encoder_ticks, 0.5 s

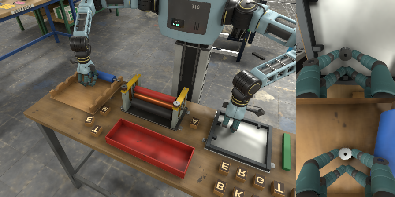R joints 98 71 -118 100 -91 70 28, 451 -374 844, 0 0 -100, -100 -2 0, 19, tips 19 -18 131, 19 17 130, -19 6 126, -19 -6 127. L joints 69 74 -85 113 -101 78 41, 413 321 842, -1 0 -100, 100 2 -1, 19, tips 19 17 131, 19 -18 131, -19 -5 127, -19 6 127. Torso joints 678. Base. Camera 1025 273 1469, -65 -35 -67, -46 89 -1
3164,2852,710,3186,1012,2842,2367,19,19,-18,131,19,17,130,-19,6,126,-19,-6,127,2833,2888,1077,3334,895,2937,2519,19,19,17,131,19,-18,131,-19,-5,127,-19,6,127,678,0,0,2048

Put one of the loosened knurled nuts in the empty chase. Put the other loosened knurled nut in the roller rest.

3164,2852,710,3186,1012,2842,2366,29,19,-24,131,19,23,131,-19,12,127,-19,-12,127,2833,2888,1077,3334,895,2938,2519,29,19,24,131,19,-24,131,-19,-11,127,-19,12,127,678,0,0,2048
